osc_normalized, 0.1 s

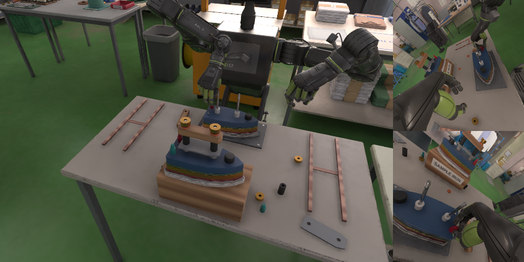R 396 -45 107, 0 0 -100, 99 -17 0, 5, tips 14 35 123, 24 60 125, 6 49 120, -10 41 58, -22 41 52. L 472 268 222, -5 -2 -100, -40 92 0, 29, tips 15 -25 124, 24 -69 125, 6 -69 125, -10 -41 66, -22 -39 59. Base. Camera 1228 190 667, -72 -26 -64, -34 94 0

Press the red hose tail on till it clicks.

[-0.003, 0.001, 0.023, 0.000, 0.000, 0.000, 0.84, 0.000, 0.000, 0.000, 0.000, 0.000, 0.000, 0.000, 0.007, -0.002, 0.000, 0.000, 0.000, 0.000, 0.000, 0.000, -0.002, -0.002, 0.002, 0.000, 0.000, 0.000, 0.39, 0.000, 0.000, 0.000, 0.000, 0.000, 0.000, 0.000, 0.000, 0.000, 0.000, 0.000, 0.000, 0.000, 0.000, 0.000, 0.000, 0.000, 0.000]
